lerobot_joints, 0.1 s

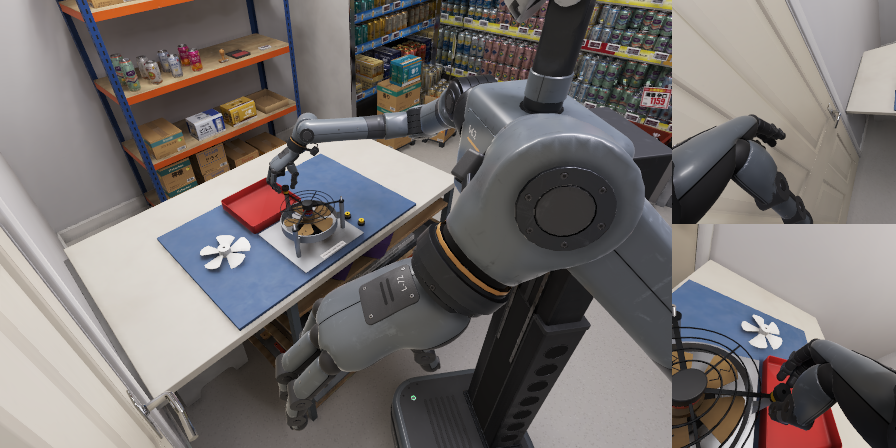R joints 0 54 2 86 65 -55 -17, 530 -535 165, -1 1 -100, 99 16 -1, 31, tips 17 23 124, 26 70 125, 6 70 124, -13 40 67. L joints -5 88 50 121 94 -97 28, 428 416 615, 0 0 -100, -100 0 0, 96, tips 17 13 122, 29 -106 123, 6 -107 125, -18 -107 121. Torso joints 863. Base. Camera 459 602 946, -6 -76 -65, -99 12 -5
{"right_j1.pos": -0.1, "right_j2.pos": 54.5, "right_j3.pos": 2.5, "right_j4.pos": 86.4, "right_j5.pos": 64.8, "right_j6.pos": -54.8, "right_j7.pos": -16.9, "right_grip.pos": 32, "right_thumb_x.pos": 16.8, "right_thumb_y.pos": 22.9, "right_thumb_z.pos": 123.8, "right_index_x.pos": 25.6, "right_index_y.pos": 70.2, "right_index_z.pos": 125.0, "right_middle_x.pos": 5.6, "right_middle_y.pos": 70.1, "right_middle_z.pos": 124.3, "right_ring_x.pos": -13.1, "right_ring_y.pos": 40.1, "right_ring_z.pos": 66.5, "left_j1.pos": -5.1, "left_j2.pos": 88.0, "left_j3.pos": 50.2, "left_j4.pos": 120.7, "left_j5.pos": 93.9, "left_j6.pos": -97.5, "left_j7.pos": 28.5, "left_grip.pos": 100, "left_thumb_x.pos": 16.9, "left_thumb_y.pos": 12.7, "left_thumb_z.pos": 121.9, "left_index_x.pos": 29.1, "left_index_y.pos": -106.0, "left_index_z.pos": 123.5, "left_middle_x.pos": 5.6, "left_middle_y.pos": -106.9, "left_middle_z.pos": 124.6, "left_ring_x.pos": -18.0, "left_ring_y.pos": -107.0, "left_ring_z.pos": 121.0, "t1.pos": 862.9, "forward.pos": 0.0, "left.pos": 0.0, "turn_left.pos": 0.0}

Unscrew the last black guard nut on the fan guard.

{"right_j1.pos": -2.3, "right_j2.pos": 48.0, "right_j3.pos": 2.4, "right_j4.pos": 92.2, "right_j5.pos": 38.0, "right_j6.pos": -55.8, "right_j7.pos": 17.6, "right_grip.pos": 32, "right_thumb_x.pos": 16.6, "right_thumb_y.pos": 22.8, "right_thumb_z.pos": 123.8, "right_index_x.pos": 25.9, "right_index_y.pos": 69.8, "right_index_z.pos": 125.0, "right_middle_x.pos": 5.6, "right_middle_y.pos": 69.7, "right_middle_z.pos": 124.3, "right_ring_x.pos": -13.1, "right_ring_y.pos": 40.1, "right_ring_z.pos": 66.6, "left_j1.pos": -5.1, "left_j2.pos": 88.1, "left_j3.pos": 50.2, "left_j4.pos": 120.7, "left_j5.pos": 93.9, "left_j6.pos": -97.4, "left_j7.pos": 28.5, "left_grip.pos": 100, "left_thumb_x.pos": 16.9, "left_thumb_y.pos": 12.7, "left_thumb_z.pos": 121.9, "left_index_x.pos": 29.1, "left_index_y.pos": -106.0, "left_index_z.pos": 123.5, "left_middle_x.pos": 5.6, "left_middle_y.pos": -106.9, "left_middle_z.pos": 124.6, "left_ring_x.pos": -18.0, "left_ring_y.pos": -107.0, "left_ring_z.pos": 121.0, "t1.pos": 862.6, "forward.pos": 0.0, "left.pos": 0.0, "turn_left.pos": 0.0}
